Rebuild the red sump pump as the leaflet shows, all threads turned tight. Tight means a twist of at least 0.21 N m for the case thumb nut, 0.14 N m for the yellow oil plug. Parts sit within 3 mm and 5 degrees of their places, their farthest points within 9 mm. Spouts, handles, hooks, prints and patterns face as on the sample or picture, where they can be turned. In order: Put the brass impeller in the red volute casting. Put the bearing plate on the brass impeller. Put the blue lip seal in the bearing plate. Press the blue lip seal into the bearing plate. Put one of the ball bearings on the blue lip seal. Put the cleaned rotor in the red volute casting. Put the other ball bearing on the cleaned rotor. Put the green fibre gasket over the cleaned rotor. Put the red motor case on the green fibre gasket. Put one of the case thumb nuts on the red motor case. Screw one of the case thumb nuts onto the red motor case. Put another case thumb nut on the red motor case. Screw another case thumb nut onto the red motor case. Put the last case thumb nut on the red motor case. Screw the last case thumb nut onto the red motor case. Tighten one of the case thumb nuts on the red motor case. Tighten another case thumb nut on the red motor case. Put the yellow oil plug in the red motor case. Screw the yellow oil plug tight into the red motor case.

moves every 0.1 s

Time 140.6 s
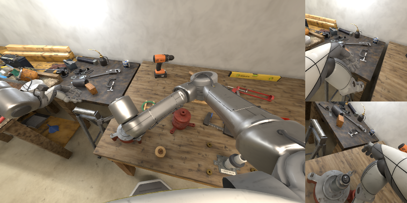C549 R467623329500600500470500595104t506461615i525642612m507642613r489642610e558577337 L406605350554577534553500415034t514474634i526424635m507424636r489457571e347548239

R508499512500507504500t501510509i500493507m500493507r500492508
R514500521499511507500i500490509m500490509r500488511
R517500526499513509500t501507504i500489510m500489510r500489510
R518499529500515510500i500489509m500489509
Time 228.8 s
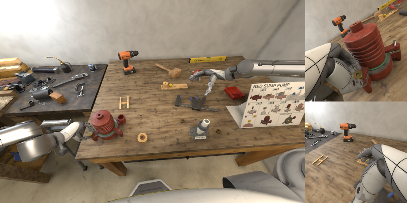C549 R568605369441579483471499596104t508482628i525621630m506621630r488622626e645530284 L413649319521596517481521404021t516468633i526431636m507432636r489454560e346556236

Lt495489497
Lt495489497
Lt497493498i499506498m500504498
Lt499498500i500501500m500501500
Lt500501500i500499500m500499500
hold
Li500499500m500499500
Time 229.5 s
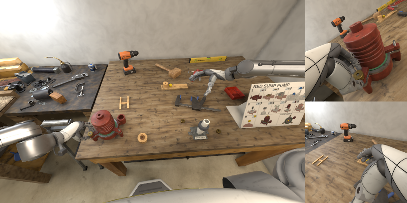C549 R568605369441579483471499596104t508482628i525621630m506621630r488622626e645530284 L413649319522596517480522405024t515470634i526430636m507431636r489454560e346555237

Lt500501500i500499500m500498500
Lt500502500i500497500m500497500
Lt500503500m500497500
hold
Lt500501500i500498500m500497500r500501503
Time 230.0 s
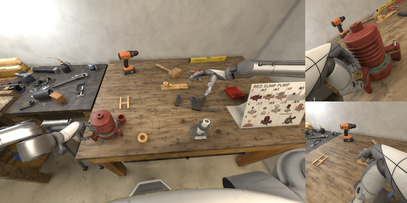C549 R568605369441579483471499596104t508482628i525621630m506621630r488622626e645530284 L413649319522596517480522405030t515473634i526427636m507428636r489454560e346556237

L501500498499494499500i499499500r500501506
L501500498495478496500m500499500
L500499499492463494500r500501506
L500499499491456493500r500501505
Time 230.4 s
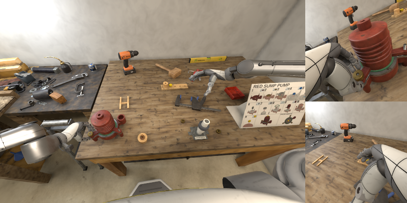C549 R568605369441579483471499596104t508482628i525621630m506621630r488622626e645530284 L413649319522596517502517401031t515473634i526426636m507426636r489455566e347563234

L500499499491455492500r500501504
L500499499490455492500
L501500499490455493500r500501501
L501500499490456493500
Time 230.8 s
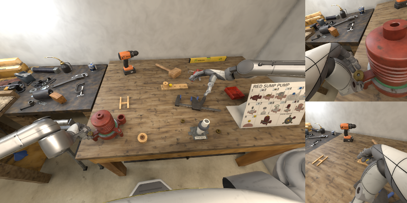C549 R568605369441579483471499596104t508482628i525621630m506621630r488622626e645530284 L413649319522596518571497430031t515473634i525426636m507426636r489456571e352583239

L501499499491462494500
L501499498494478497500e515525517
L501499499
hold
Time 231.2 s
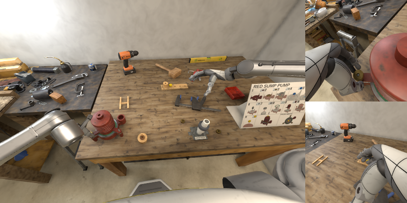C549 R568606369441579483471499596104t508482628i525621630m506621630r488622626e645530284 L413649319522596517590487459031t515473634i525426636m507426636r489457571e357594245

hold
L503500507
L504500514
L497499513
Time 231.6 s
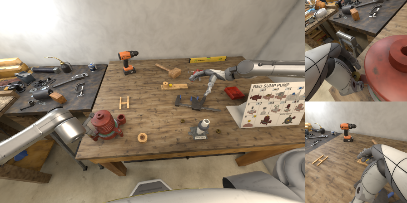C549 R568606369441579483471499596104t508482628i525621630m506621630r488622626e645530284 L414649322521596517590487459031t515473634i525426636m507426636r489457571e359595249

L489498507
L491498497
L496499489
L496499486t501495500
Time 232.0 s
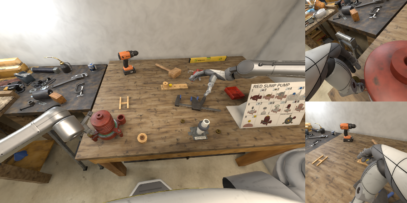C549 R568606369441579483471499596104t508482628i525621630m506621630r488622626e645530284 L412649322521596517590487459035t514478634i525426636m507426636r489457571e357593247

L494499487t501494500
L491499489t501492500
L491500490t502491500
L502500487t502490499
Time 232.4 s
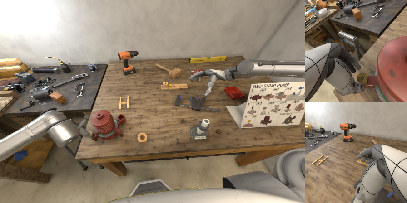C549 R568606369441579483471499596104t508482628i525621630m506621630r488622626e645530284 L409649318521596517590487459035t514477635i525426636m507426636r489457571e355590243

L515500486t502490499
L516500495t501496499
L510499505t500502500
L507499510t499504500i500503499
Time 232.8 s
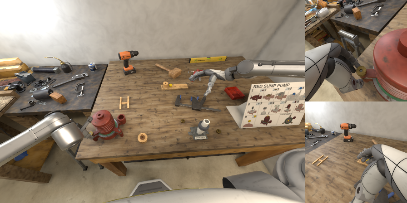C549 R568606369441579483471499596104t508482628i525621630m506621630r488622626e645530284 L414649316521596517591488460029t515469634i525422636m507426636r489457571e357594245

L507500511t499504500i500505499
L507500511i500506499
L505499511i500505499m500502499e507508509
L493499512i500501499m500505498
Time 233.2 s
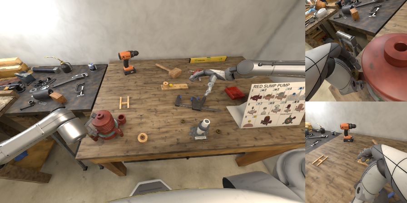C549 R568606369441579483471499596104t508482628i525621630m506621630r488622626e645530284 L416649321521596517591487459032t515472634i526427635m507422637r489457571e360596249

L482499510i500499500m500506498
L485499500m500502499
L494499491m501500500
L496500487
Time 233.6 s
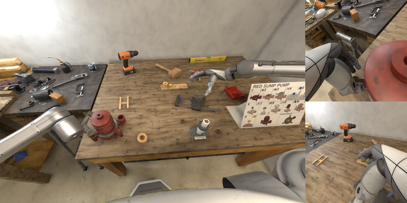C549 R568606369441579483471499596104t508482628i525621630m506621630r488622626e645530284 L412649323521596517590487459034t514477635i526426635m507427635r489457571e357594247

L494500487t501494499
L490500488t501493499
L491500490t501492499
L503500488t502491499
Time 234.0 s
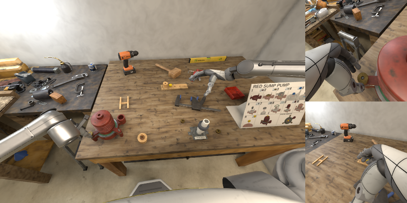C549 R568606369441579483471499596104t508482628i525621630m506621630r488622626e645530284 L409649318521596517590487459035t514477635i526426635m507426635r489457571e355591243

L516500487t502491499m499499501
L516499495t501497499
L509499505t500502500
L507500510t499504501
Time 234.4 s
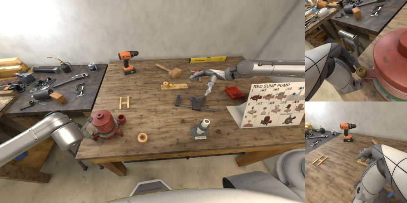C549 R568606369441579483471499596104t508482628i525621630m506621630r488622626e645530284 L414649316521596517591487460030t515469633i526422636m507425636r489457571e358594245

L506499511i500505500
L506499511i500506499
L506499510i500505499m501503499
L500500508i500501500m501506498
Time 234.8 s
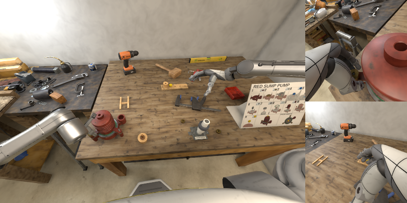C549 R568606369441579483471499596104t508482628i525621630m506621630r488622626e645530284 L417649321521596517591487460032t515473635i526428635m506421637r489457571e360596250

L493500504i500499501
L491499494i500498500m500505498
L492499486m500501500e495497486
L495500489m500499501e498500490
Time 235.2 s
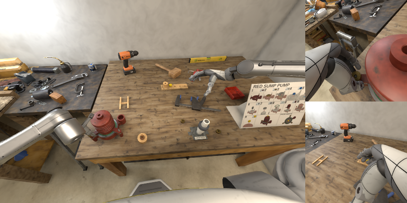C549 R568606369441579483471499596104t508482628i525621630m506621630r488622626e645530284 L413649320521596517590487459030t515473635i526427635m507428634r489457571e358594246

Le500500497
hold
hold
hold
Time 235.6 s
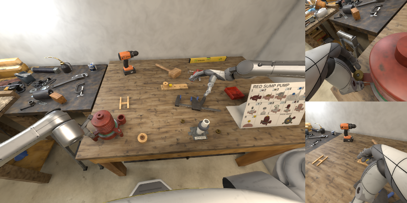C549 R568606369441579483471499596104t508482628i525621630m506621630r488622626e645530284 L413650319521596517590487459031t515473635i526426635m507426636r489457571e358595245

hold
L503499506
L504500513
L497499513
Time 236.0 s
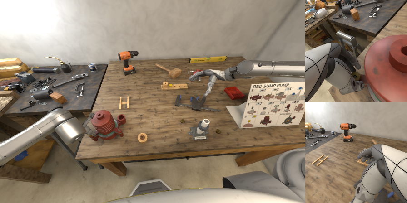C549 R568606369441579483471499596104t508482628i525621630m506621630r488622626e645530284 L414650322521596517590487459031t515473635i526426635m507426636r489457571e359596248

L489498507
L491498497
L496498489
L496499486t501494499
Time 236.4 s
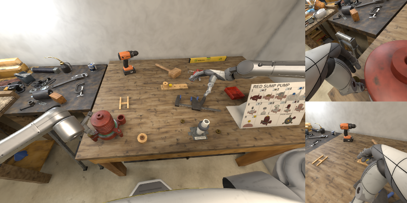C549 R568606369441579483471499596104t508482628i525621630m506621630r488622626e644530284 L412649322521596517590487459035t514478635i526426635m507426636r489457571e357594246

L493499487t501493498
L490500489t501492498
L491500490t502490498
L503500487t502489498
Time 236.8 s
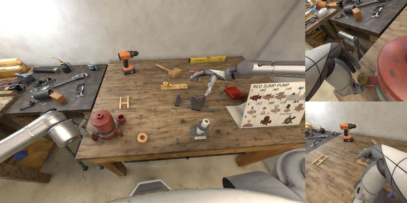C549 R568606369441579483471499596104t508482628i525621630m506621630r488622626e645530285 L409649318521596517590487459035t514477634i526426635m507426636r489457571e355591243

L516500486t502489498
L516500495t501496500
L509499505t499503501
L507500510t499505501i500503500
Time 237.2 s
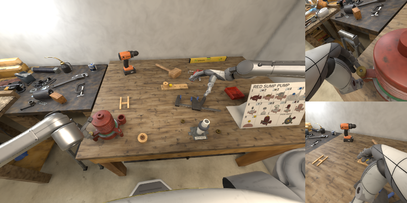C549 R568606369441579483471499596104t508482628i525621630m506621630r488622626e645530284 L414649316521596517591487460028t516468633i526422636m507426636r489457571e358594245

L507500511
L507499511i499506500
L504499511m500503499
L492499512i500501500m500505498
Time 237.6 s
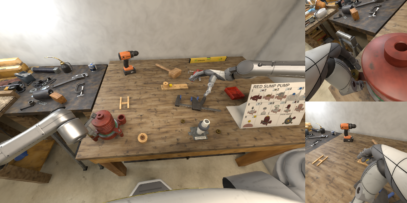C549 R568606369441579483471499596104t508482628i525621630m506621630r488622626e645530284 L416649321521596517591487459031t515472634i525427636m507422637r489457571e360596249

L482499510i500499500m500505498e495494494
L485499500e495495491
L494500490m500500501
L496500486t501496500m500499501
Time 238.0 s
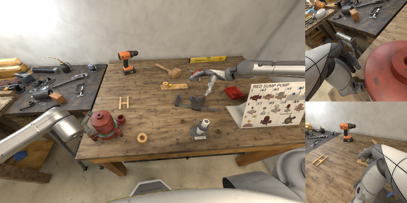C549 R568606369441579483471499596104t508482628i525621630m506621630r488622626e644530284 L411649322521596517590487459035t514477634i525426636m507427635r489457571e357594246

L494500486t501494500
L490500489t501493500
L491500490t501491499
L503500488t502490499
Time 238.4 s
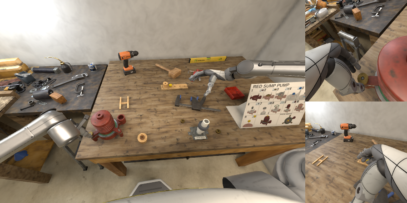C549 R568606369441579483471499596104t508482628i525621630m506621630r488622626e645530284 L409649318521596517590487459035t514477635i525426636m507426636r489457571e355591242

L516500487t502490499
L516500495t500497500
L509500505t500503500
L507500510
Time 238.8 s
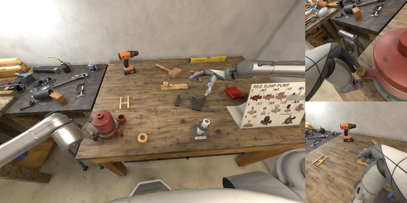C549 R568606369441579483471499596104t508482628i525621630m506621630r488622626e645530284 L414649316521596517591487459029t515469634i525422636m507426636r489457571e358595245

L506499511i500505499
L506499511t500502500i500506499
L506500510i500504499m500503499
L500500508i500501500m500505498
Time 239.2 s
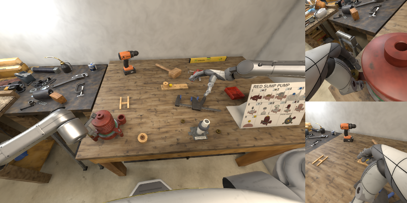C549 R568606369441579483471499596104t508482628i525621630m506621630r488622626e645530284 L416649321521596517591487459032t515472634i525427635m507422637r489457571e360597249

L494500504i500499500m500506498
L491500494i500498500
L491500486m500501500
L495499489m500499500
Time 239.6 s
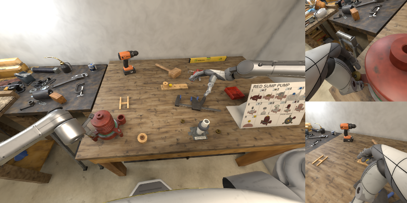C549 R568606369441579483471499596104t508482628i525621630m506621630r488622626e645530284 L414650320521596517590487459030t515473634i525426635m507427635r489457571e358594246

L498499495
hold
hold
hold
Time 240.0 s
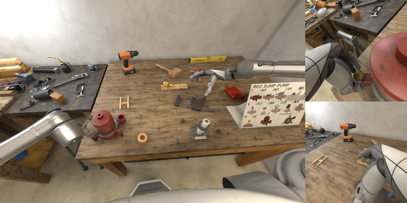C549 R568606369441579483471499596104t508482628i525621630m506621630r488622626e645530284 L413650319521596517590487459031t515473634i525426635m507426635r489457571e357594245

hold
L503500506
L504500513e508510512
L497499513
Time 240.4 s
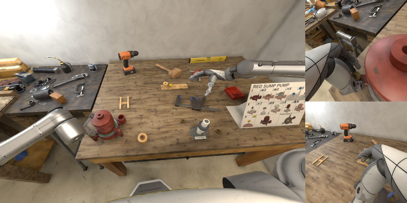C549 R568606369441579483471499596104t508482628i525621630m506621630r488622626e645530284 L414650322521596517590487459031t515473634i525426635m507426635r489457571e359596248

L489498508
L491498498
L496499489
L496499486t501494499
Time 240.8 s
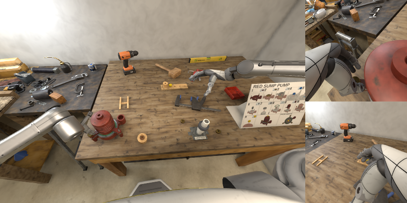C549 R568606369441579483471499596104t508482628i525621630m506621630r488622626e645530284 L411649323521596517590487459036t514478635i525426635m507426635r489457571e357594246

L494499486t501492499
L491500488t502491499
L491500490t502490498
L502500488t502489498
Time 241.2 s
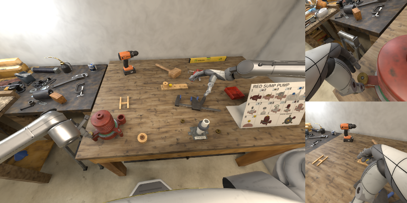C549 R568606369441579483471499596104t508482628i525621630m506621630r488622626e645530284 L409649318521596517590487459035t514477635i525426635m507426635r489457571e355591243

L515500487t502490498
L516500495t501496499
L510499505t499503501
L507499510t499505501
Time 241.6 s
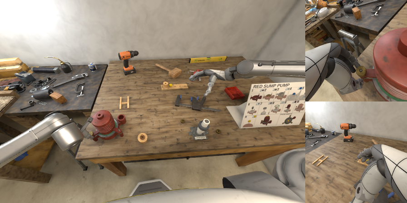C549 R568606369441579483471499596104t508482628i525621630m506621630r488622626e645530284 L414649316521596517591487460028t516468633i525422636m507426635r489457571e358595245

L506500511i500505499
L506499511i500506500
L505499510i500504500m500502500
L493500511i500501500m500504499
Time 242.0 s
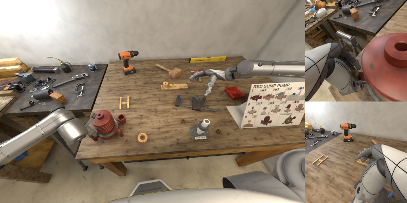C549 R568606369441579483471499596104t508482628i525621630m506621630r488622626e645530284 L416649321521596517591487460032t515472634i526427635m507422636r489457571e360597249

L482500510i500499500m500505500e495493494
L485499500i500498500
L494499490t500499500m501500500
L496500487m500499500
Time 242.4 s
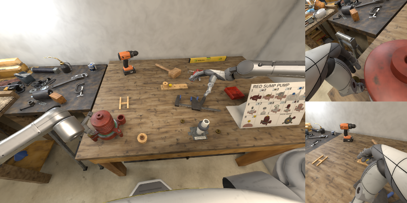C549 R568606369441579483471499596104t508482628i525621630m506621630r488622626e644530284 L411649322521596517590487459035t514478634i526426635m507427636r489457571e358594246

L494500487t501494500
L490499488t501492499
L490499489t502491499
L503500488t502490499
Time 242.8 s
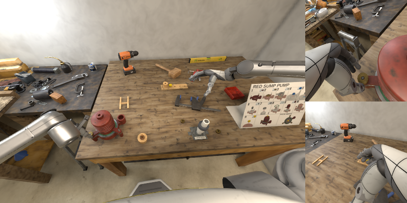C549 R568606369441579483471499596104t508482628i525621630m506621630r488622626e645530284 L409649318521596517590487459035t514477635i526426635m507426635r489457571e355592242

L516500487t502490499
L516500495t501497500
L510499505t500502500
L507499510t499504501
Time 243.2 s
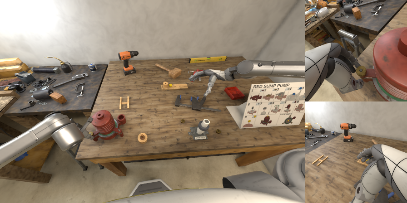C549 R568606369441579483471499596104t508482628i525621630m506621630r488622626e645530284 L414650316521596517591487459029t515469634i526422636m507426635r489457571e358595244

L506500511t499504500i500505499
L506499511i500506499
L505499510i500505499m501503499
L500500508i500501500
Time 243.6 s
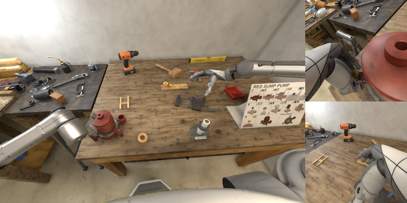C549 R568606369441579483471499596104t508482628i525621630m506621630r488622626e645530284 L416650321521596517591487460032t515473634i526427635m507422636r489457571e360597249

L494500504i500499500m501506498
L491500494
L491500486m500501500
L495499489m499499500
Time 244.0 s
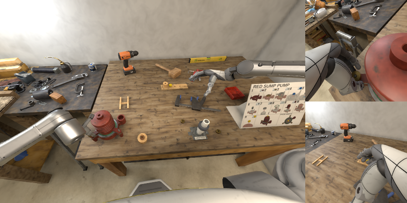C549 R568606369441579483471499596104t508482628i525621630m506621630r488622626e645530284 L413650320521596517590487459030t515473634i526426635m507427635r489457571e358595246

hold
Lm500499500
hold
hold
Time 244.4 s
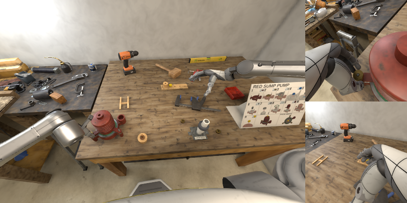C549 R568606369441579483471499596104t508482628i525621630m506621630r488622626e645530284 L413650319521596517590487459030t515473634i526426635m507426635r489457571e358594245

hold
L502500506e505508506
L504501513
L497499513
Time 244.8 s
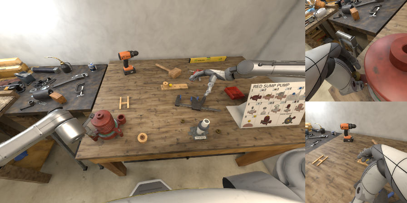C549 R568605369441579483471499596104t508482628i525621630m506621630r488622626e645530284 L414650322521596517590487459030t515473634i526426635m507426635r489457571e359596248

L489497508
L491498498
L496499489
L496499485t501494499
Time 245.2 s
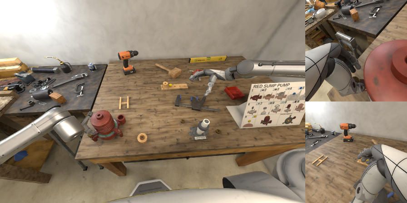C549 R568606369441579483471499596104t508482628i525621630m506621630r488622626e644530284 L411649322521596517590487459036t514478635i526426635m507426635r489457571e358594246

L494499486t501493499
L491500488t501491499
L491500490t502490499
L502500487t502489499
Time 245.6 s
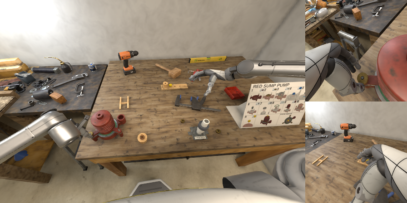C549 R568606369441579483471499596104t508482628i525621630m506621630r488622626e645530284 L409649318521596517590487459035t514477635i526426635m507426635r489457571e356592242

L515500487t502490499
L516500495t501496499
L510499505t500503500
L507499510t499505500
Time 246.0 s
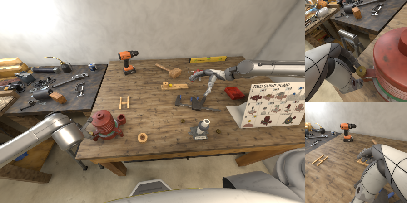C549 R568606369441579483471499596104t508482628i525621630m506621630r488622626e645530284 L414649316521596517591488460028t516468633i526422636m507426635r489457571e358595245

L507500511
L507500511i499505500
L504499510i499504500m500503500
L492499511i500501500
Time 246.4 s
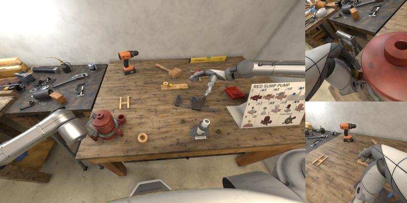C549 R568606369441579483471499596104t508482628i525621630m506621630r488622626e645530284 L416650321521596517591487460032t515472634i525426635m507422636r489457571e360597249

L482499510i500499500m500505499e495493494
L485500500
L494500490t500499500i500499500m499500500
L496500486t501495500m500499500
